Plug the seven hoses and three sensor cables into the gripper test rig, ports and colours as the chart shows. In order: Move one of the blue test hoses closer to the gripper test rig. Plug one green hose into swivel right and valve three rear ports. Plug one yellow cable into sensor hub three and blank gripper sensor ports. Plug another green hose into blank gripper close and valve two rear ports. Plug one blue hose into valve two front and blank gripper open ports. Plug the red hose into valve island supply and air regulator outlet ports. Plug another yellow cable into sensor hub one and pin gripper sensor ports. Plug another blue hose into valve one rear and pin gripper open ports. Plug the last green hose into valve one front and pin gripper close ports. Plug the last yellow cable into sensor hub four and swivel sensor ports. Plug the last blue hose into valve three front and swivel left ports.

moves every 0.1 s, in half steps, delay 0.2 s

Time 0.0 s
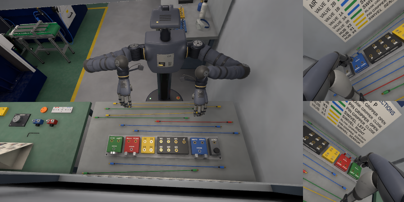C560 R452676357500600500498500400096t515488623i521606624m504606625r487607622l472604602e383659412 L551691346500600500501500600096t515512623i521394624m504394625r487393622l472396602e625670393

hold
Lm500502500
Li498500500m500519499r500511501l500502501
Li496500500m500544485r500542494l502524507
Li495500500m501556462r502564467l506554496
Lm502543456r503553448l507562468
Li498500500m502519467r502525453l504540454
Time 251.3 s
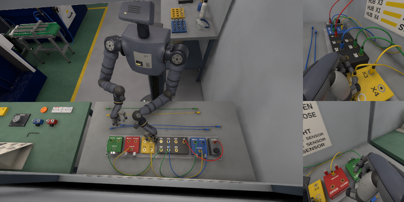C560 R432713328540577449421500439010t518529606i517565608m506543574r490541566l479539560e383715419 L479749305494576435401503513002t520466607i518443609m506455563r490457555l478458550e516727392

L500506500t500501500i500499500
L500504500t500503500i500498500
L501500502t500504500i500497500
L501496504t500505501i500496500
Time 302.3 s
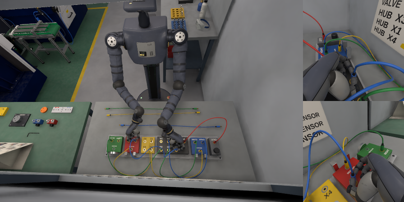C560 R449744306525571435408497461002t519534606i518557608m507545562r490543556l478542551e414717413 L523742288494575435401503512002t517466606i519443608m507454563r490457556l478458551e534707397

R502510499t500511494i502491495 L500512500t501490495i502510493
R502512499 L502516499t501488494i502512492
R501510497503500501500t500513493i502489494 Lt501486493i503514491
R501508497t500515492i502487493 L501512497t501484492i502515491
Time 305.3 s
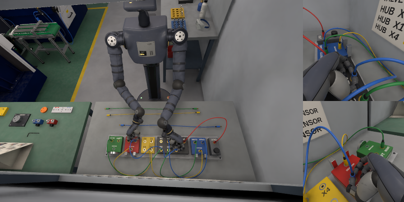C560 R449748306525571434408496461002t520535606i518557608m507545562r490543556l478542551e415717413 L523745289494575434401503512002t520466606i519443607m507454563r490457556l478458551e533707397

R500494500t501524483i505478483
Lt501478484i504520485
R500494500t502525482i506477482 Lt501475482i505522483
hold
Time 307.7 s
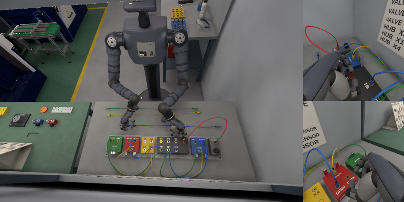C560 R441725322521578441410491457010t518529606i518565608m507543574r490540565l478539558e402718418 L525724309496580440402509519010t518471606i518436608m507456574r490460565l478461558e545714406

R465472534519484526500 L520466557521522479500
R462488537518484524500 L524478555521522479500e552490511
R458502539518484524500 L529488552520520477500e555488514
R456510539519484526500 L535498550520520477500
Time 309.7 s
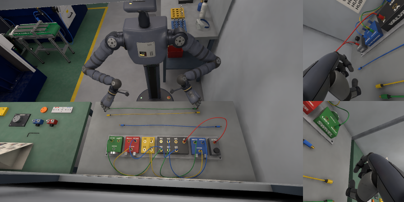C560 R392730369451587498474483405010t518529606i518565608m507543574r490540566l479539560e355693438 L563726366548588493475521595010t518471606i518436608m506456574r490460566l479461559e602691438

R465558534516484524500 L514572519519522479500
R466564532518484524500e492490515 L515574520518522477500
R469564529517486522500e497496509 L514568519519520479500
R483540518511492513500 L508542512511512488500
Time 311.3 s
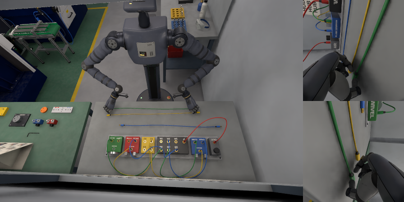C560 R379760381427568499502500400010t518529606i518565608m507543574r490540566l479539560e352693446 L571760374568573498503500600010t518471606i518436608m506456574r490460566l479461559e601694443

Rt500504500i501496500 Lt499496500i500504500
Rt500505500i501495500 Lt500495500i501505500
hold
Ri500495500 Li500505500
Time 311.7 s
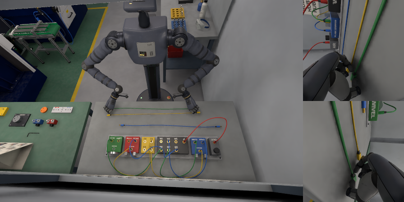C560 R379761381427568498502500400009t517529606i518564608m507543574r490540566l479539560e352693447 L571761374568573498503500600009t518470606i518436608m506456574r490460566l479461559e600695443

Ri500495500 Li500505500
Li500503500
Rt501504497i501495497m500500499r500500499l500500499 Lt501495497i502508496m500500499r500500499
Rt502512493i503489493m500500497r500500497l500500497 Lt501486492i503514491m500500497r500500497l500500497
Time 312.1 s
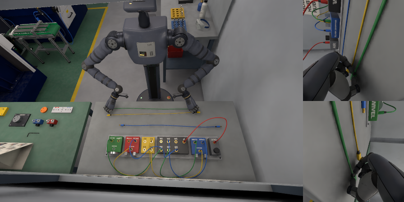C560 R379761381427568498502500400002t517533606i518558608m507543574r490540566l479539560e352693447 L571761374568573498503500600002t518466607i518441609m506456574r490460566l479461559e600695443

Rt502515491i503486490 Lt502480488i504519487
Rt501513493i502488492m500500497r500500497 L500502500t502483490i504517489m500500497r500500497
R503506501t501514492i500487491m500500497r500500497l501500498 L500504500t502481488i504519487m500500497r500500497l501499498
R500504500t501513493i501487492m500500497l501501498 Lm500500497l501499498
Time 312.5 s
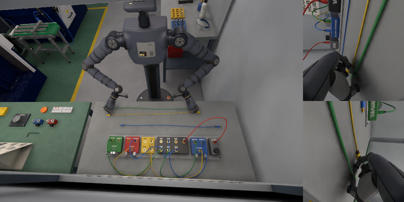C560 R379761381427568498502500400001t518534605i521557607m507543572r490540563l479540557e352693447 L571761374568573498502500600001t518465606i519442608m506456572r490460563l479461557e600695443

Rt501510495i502490494m500500497r500500497l501501498 L502504499m500500497r500500497l501499498
Rt501512494i501488493m500500497r500500497l500500498 Lm500500497r500500497l500500498
Rt502513492i500487491m500500497l500500498
Rt503516491i503485490m500500497r500501497l500500498 Li504520487m500500497r500499497l500500498
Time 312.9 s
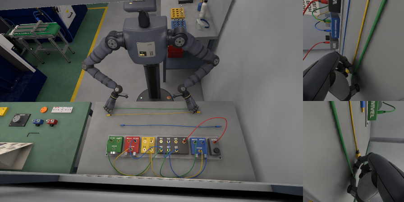C560 R379761381427568498502500400001t518535605i520558607m507543568r490540560l479540555e352693447 L571761374568573498503501600001t518465606i518442608m507456568r490460560l479460554e600695443

Rt503517490i504484489m500500497l500500498
R500500500t503519489i504481488m500501498l500501498 L500500500
R502480499m500501498r499501499 L500482500t502480488m500499498r499499499l500499499
R504458499 L497460499
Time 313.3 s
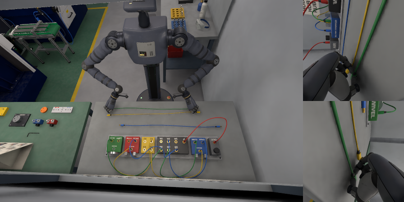C560 R379761381427568498502500400001t518534606i518558607m507543565r491541558l479540553e353693447 L571761374568573498503501600001t518465606i519442608m507456565r490459557l479460552e600695443

R508442491494504494500t501516491i503485491m500501499r499501499l500501499 L492442494496496508500t502482489i503519487m500499498
R512436486491510486500t500511494i502489494m500501498r500501498 L487436492492490515500t502486492i503515491r500499499l500499499
R512434479487514479500t500509495i502491495m500501499 L484434488490486520500t501491495i501511494m500499499
R515434476486516475500r500501499e488476489 L484434482487486525500r500499499
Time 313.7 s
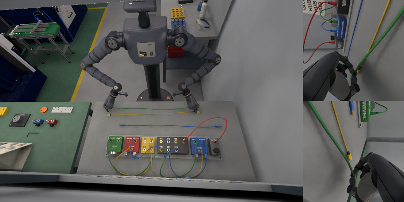C560 R380752380430571498500497400002t518534606i519557608m507545563r490542556l478542551e351690447 L570752373565576498500502600001t518465607i519442609m507455563r490458557l478459551e602692443

R517434474485516473500m500500501 L481434481486486528500r500499499
R517434474483516472500 L482434483484484528500t501490495r500499500
R515436474483518472500 L482436485484484528500
R515436474485518473500 L482436485486484528500
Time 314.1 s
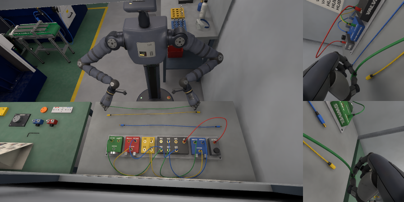C560 R385737374444583497487488402002t518534606i519557608m507545562r490543555l478542551e348686445 L565738369549587496488511599002t518466607i518443609m507454562r490457555l478458551e605688442

R515436474485516473500 L482436483486484528500e505488488
R515438474483516474500 L482438483486484528500e504488486
R516438472483516474500 L483438480486484528500
R516438470485516471500 L484440476486484528500
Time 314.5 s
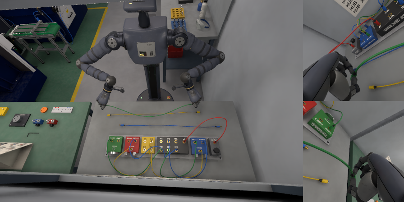C560 R388725369460592493473481406002t517534606i519557608m507545563r490543555l478542551e348683443 L561725366532594491474518595002t518466607i518443609m507454562r490457556l478458551e606685441

R516442465485516471500 L486442469486484528500
R516444459483518474500e511508469 L487444460484484528500
R515446453483518474500 L486446450484484528500
R515448449483516472500 L488450443486484528500
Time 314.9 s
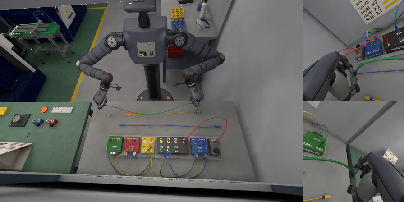C560 R393710361481597484454477414002t517534606i519557608m507545563r490543555l478542551e349684439 L556710359511598482457521588002t518466607i518443609m507454562r490457556l478458551e605685437

R517450446483516472500 L489450440486484528500
R517450446485516473500 L489450438484484528500
R517450446485516473500 L489450438484484528500
R518452444483516472500 L491450438483484526500
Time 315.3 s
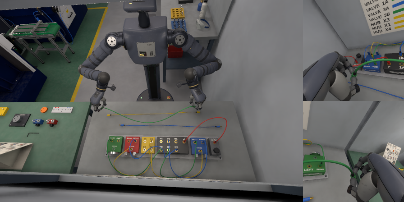C560 R397699349499596473439478424002t517534606i519557608m507545563r490543555l478542551e354687430 L553699346493595471442520579002t518466607i518443609m507454562r490457556l478458551e600690429

R517452442483518472500 L490452436483484526500e466510452
R517454440483518474500t502508496 L489454432484484528500e463506449
R517460427483516474500 L487462420486486528500
R517470415484514476500 L488470409485486526500
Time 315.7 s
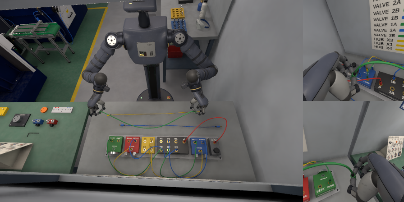C560 R402688336515591461425484435002t517534606i519557608m507545563r490543555l478542551e362691419 L550688331478588458429515569002t517466607i518443609m507454562r490457556l478458551e592694418

R516482405487514479500t502510496i501490494e546498447 L488482403486486521500t501489494i503512493m500501501
R514494399488512481500t502512494i502488492e545494450 L487492401489488518500t501487493i503513492
R512500400488510483500t502514493i502486491 L487500399490490516500t501485492i502515490
R513506403489510485500t502516491i504485490 L487506401490490516500t502483490i499516489
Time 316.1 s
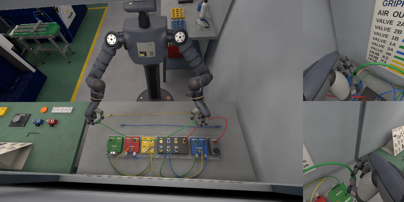C560 R406682316526582449417492445002t518534606i519557608m507545563r490543555l478542551e372691407 L547682310467578447420507560001t517465606i522443609m507455562r490457556l478458551e581695406

R524526417489510487500t502518490i504483489 L482526418490484514500t503481489i503518487e450502468
R537552438490510488500t502520488i504482487 L475552441488478510500t504480487i504520485e451516484
R541572478492508494500 L471574482491474505500e456536506
R543586516496506499500 L469588520496472501500e462550525
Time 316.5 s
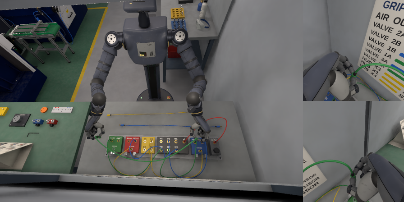C560 R411685295531575442412499452002t519534606i518557608m507545563r490543555l478542551e383691398 L543685290465570438414501551001t516465606i519443609m507455563r490457556l478458551e569695396

R544590534496504501500t502518490i504483488 L469588541497472499500t504481489i504518487e466552532
R546590538496504501500t501513493i503487491m500500499 L472588543497474499500t503485492i503514490m500499499r500500499e465548534
R543592537498504501500t500509496i502491495 L472590538497472499500t502490495i502510493r500499499e462544531
R538592534500504500500 L474590536499470498500e456538527
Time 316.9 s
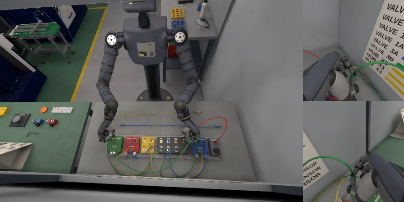C560 R419701297530573438410499456002t519534607i519557608m507545563r490543555l478542551e390700402 L537701293476568431406501534001t516465607i518443609m507455563r490457556l478458551e560704399

R533588530498504501500 L476584531500472500500t503489494i503511493e454530521
R525582526498504501500i501491494m500500501 L477574528498472501500t502490495i502511494e454524515
R521580525498504501500 L481570525499470498500r500501500e451518509
R517574522498504501500 L482566523499472498500e451512505
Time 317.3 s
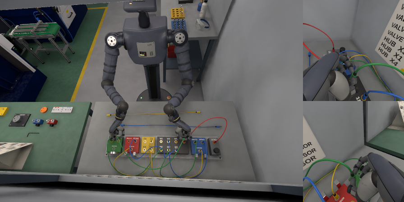C560 R428724305527572436409497459002t518534606i520557608m507545562r490543555l478542551e394710410 L532723301493567426401502511002t517465606i521443609m507454562r490456555l478458550e551712405

R510546512 L489540512499482498500
R503516503 L497512505500494500500
hold
hold
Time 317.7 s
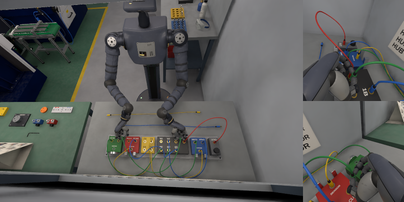C560 R431736308525571435408497461002t518534607i518557608m507545563r490543555l478542551e397715415 L529734305506567426400504494002t517466607i518443609m507454562r490457555l478458550e542715407

L500500500
hold
R509508495 L488508495
R526522490 L470524486
R532530488 L467532483
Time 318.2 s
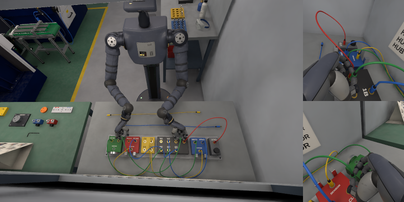C560 R431736308525571435408497461002t518534607i518557608m507545563r490543555l478542551e397715415 L529734305506567426400503494002t517466607i518443609m507454562r490457555l478458550e542715407

R518528492501500502500 L480528490
R508518498 L492520496t502490495m500501501
R503506501 L496508501500502500500
hold
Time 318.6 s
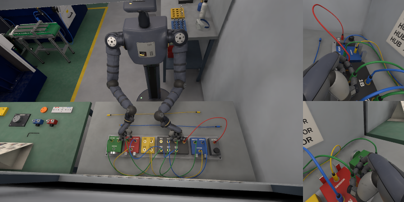C560 R436742306525572435408497461002t518534607i518557608m507545563r490543555l478542551e402715414 L524740302506567426400503494002t517466607i518443609m507454562r490457555l478458550e536714405

hold
hold
hold
R500502500 L503502501
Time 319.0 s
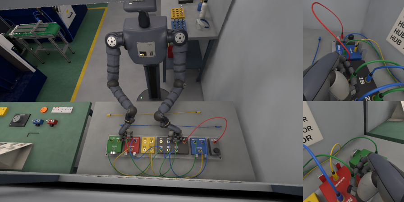C560 R436743306525572435408496461002t518534607i518557608m507545563r490543555l478542551e403715414 L523740302506567426400503495002t517466607i518443609m507455563r490457555l478458550e536714405

R501506502499500498500 L503504501
R501506502 L501504502
R500504500 L498504501
R500506500 L499506503
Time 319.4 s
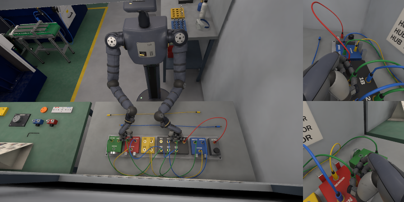C560 R436744306525572435408497461002t518534607i518557608m507545563r490543555l478542551e403716414 L524741302506567426400503495002t517466607i518443609m507455563r490457555l478458550e536715405

R500508500 L501508502
R500512500 L501510504
R502514499t500511494i502489493e499498496 L501512504t501489494i502511493
Rt501513493i503487492 L501512502t501487493i503513491r499500500
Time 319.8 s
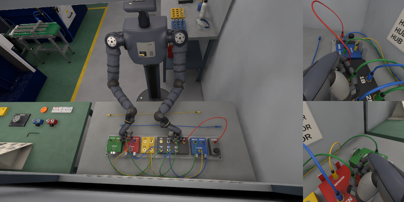C560 R436745306525571435408497461002t518534607i518557608m507545563r490543555l478542551e403716414 L523742302506566425400503495002t518466607i518443609m507455563r490457555l478458550e536715406

Rt500515492i503485491 Lt501485492i503515490
Rt501516491i504484490 Lt501483490i504516489
Rt501518490i504482488 Lt501481489i504518488
Rt501519489 Lt501479487i504519486
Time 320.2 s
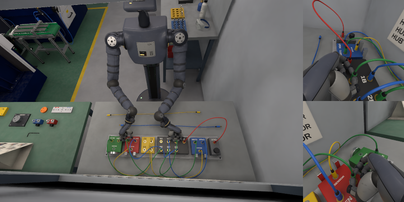C560 R436745306525571434408497461002t519534606i518557607m507545563r490543555l478542551e402715414 L523743303506566425400503495002t519466606i518443609m507455563r490457555l478458550e536715406

hold
hold
hold
R501516497t501522487i505479485 L499518498t501476485i505522484
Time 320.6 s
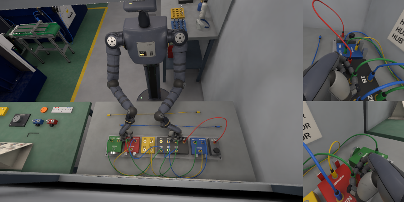C560 R436746306525571435408497461002t519535606i519557607m507545563r490543555l478542551e402716414 L524743303506566425400503495002t519466606i518443608m507455563r489457555l478458550e536715406

R501526497t501524484i505477482 L501530497t502474482i506524481
R499526498t502524484 L501528497
R501528496 L503530495
R501530496 L501530496
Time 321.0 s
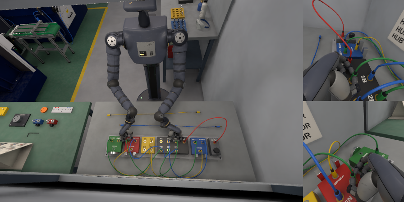C560 R436746306525571434408497461002t519534606i519557607m507545563r490543555l478542551e403716414 L524744303506566425400503495002t520466607i519443608m507455563r489457555l478458550e536715406

R501530497 L499532498
R502530499t501525483i505477483
R502524499 L499530498
R501526497 L499532496
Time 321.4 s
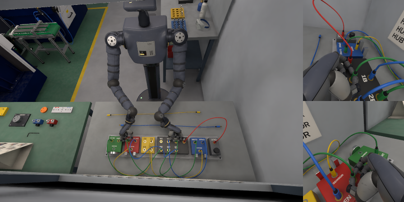C560 R436747306526571434408497461002t520534606i519557607m507545563r490543555l478542551e403716414 L524744303506565424400503495002t521466606i519443608m507455563r489457555l478458550e535715406

R501528497
L501532496
hold
hold
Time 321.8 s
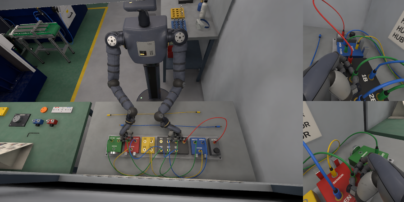C560 R436748306525570434408496461002t520535606i519558607m507545563r490543555l478542551e403716414 L524745303506565424400503495001t522465606i519443608m507455563r489457555l478458550e535715406

R501516497 L499528496
R500506500 L499526498
R500504500 L500526500
L499528503505500496500
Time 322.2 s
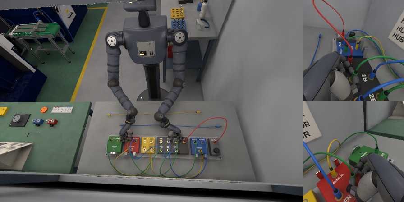C560 R436748306525571434408497461002t520535607i519558608m507545563r490543555l478542551e403716414 L523745303506565425400503495001t522465606i519443608m507455563r489457555l478458550e535715406

R502506499 L499528503505498494500
L497530503505498494500
L498522501502500499500
L500524500502500506500
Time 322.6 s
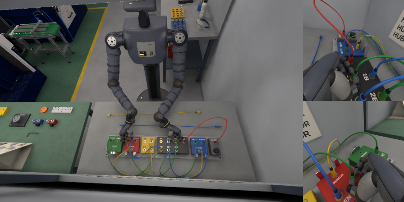C560 R436748306525571435408497461002t520535607i518558608m507545563r490543555l478542551e403716414 L523746303508566425400506495001t522465606i518443608m507455563r489457555l478458550e535715406

L502526499504500511500
L504526499504500513500
L502528499504500505500
L500528500503500497500
